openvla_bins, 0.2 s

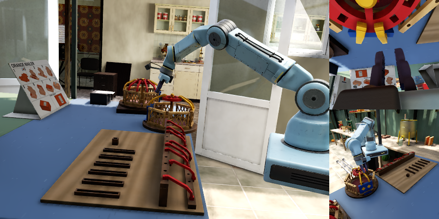R -35 -96 1432, -42 89 15, 10 21 -97, 17. Base. Camera 393, 7 -97 -21

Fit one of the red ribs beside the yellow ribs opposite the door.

133 129 115 131 89 120 59 128 128 128
